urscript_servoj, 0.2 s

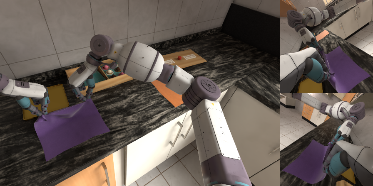R joints 126 37 -75 86 -64 79 136, 774 -57 129, -1 1 -100, -7 100 1, 0, tips 22 47 152, 25 65 154, 8 56 78. L joints 125 44 -73 91 113 -78 -38, 763 120 130, 1 0 -100, -7 100 0, 0, tips 21 -46 154, 25 -65 155, 9 -56 79. Torso joints 303. Base. Camera 226 -8 662, 61 -38 -70, -47 -88 7
servoj([2.2030, 0.6378, -1.3005, 1.4923, -1.1216, 1.3824, 2.3819]) # right
rq_move(255) # right
set_thumb([0.022, 0.047, 0.152]) # right
set_index([0.025, 0.065, 0.154]) # right
set_middle([0.008, 0.056, 0.078]) # right
servoj([2.1872, 0.7728, -1.2726, 1.5935, 1.9712, -1.3579, -0.6672]) # left
rq_move(255) # left
set_thumb([0.021, -0.046, 0.154]) # left
set_index([0.025, -0.065, 0.155]) # left
set_middle([0.009, -0.056, 0.079]) # left
set_torso([0.303])
set_base([0.000, 0.000, 0.0000])

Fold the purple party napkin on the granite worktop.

servoj([2.2023, 0.6417, -1.3003, 1.5003, -1.1220, 1.3805, 2.3856]) # right
set_thumb([0.023, 0.062, 0.147]) # right
set_index([0.028, 0.048, 0.148]) # right
servoj([2.1857, 0.7763, -1.2723, 1.6015, 1.9698, -1.3554, -0.6633]) # left
rq_move(254) # left
set_thumb([0.024, -0.069, 0.147]) # left
set_index([0.029, -0.044, 0.148]) # left
set_middle([0.009, -0.056, 0.078]) # left
set_base([0.000, 0.000, 0.0003])
